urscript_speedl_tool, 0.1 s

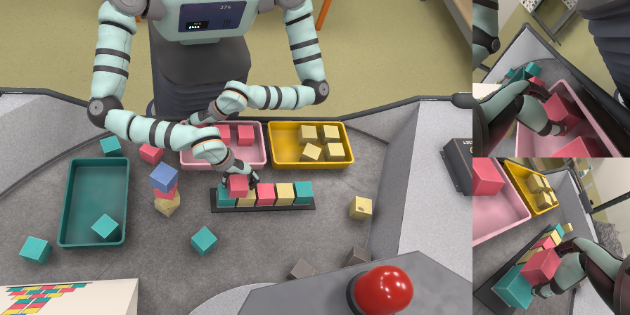R 126 938 502, 3 97 -23, 99 -1 11, 62, tips 13 3 105, 18 77 106, 3 77 105. L 5 983 707, 0 100 0, 98 0 19, 44, tips 12 -12 105, 18 -68 105, 4 -68 105. Base. Camera 1031, 11 84 53, 99 -13 0

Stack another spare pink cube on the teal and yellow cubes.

speedl(in_tool([-0.008, 0.000, -0.040, 0.00, 0.00, 0.00]), a=5) # right
rq_move(57) # right
set_thumb([0.000, 0.000, 0.000]) # right
set_index([0.000, 0.000, 0.000]) # right
set_middle([0.000, 0.000, 0.000]) # right
speedl(in_tool([-0.002, -0.004, -0.038, 0.00, 0.00, 0.00]), a=5) # left
rq_move(164) # left
set_thumb([-0.005, 0.063, 0.026]) # left
set_index([0.001, -0.044, 0.015]) # left
set_middle([0.000, -0.023, 0.007]) # left
set_base([0.000, 0.000, 0.00])
